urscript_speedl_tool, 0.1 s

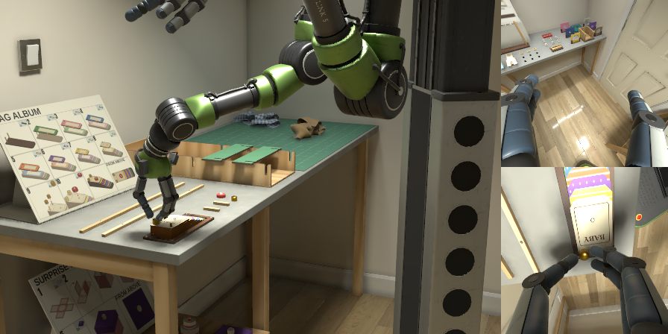R -222 485 1542, 3 100 0, 88 -2 -47, 17, tips 0 -18 146, 12 16 146, -12 16 146. L -141 24 1007, -73 57 -38, -47 -1 88, 126, tips 0 75 145, 12 -74 147, -12 -74 147. Base. Camera 547, 0 24 97, 100 0 0

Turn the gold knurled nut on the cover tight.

speedl(in_tool([-0.003, -0.004, 0.022, -0.01, -0.01, -1.36]), a=5) # right
rq_move(221) # right
set_thumb([0.000, 0.000, 0.000]) # right
set_index([0.000, 0.000, 0.000]) # right
set_middle([0.000, 0.000, 0.000]) # right
speedl(in_tool([0.000, 0.000, 0.000, 0.00, 0.00, 0.00]), a=5) # left
rq_move(0) # left
set_thumb([0.000, 0.000, 0.000]) # left
set_index([0.000, 0.000, 0.000]) # left
set_middle([0.000, 0.000, 0.000]) # left
set_base([0.000, 0.000, 0.00])
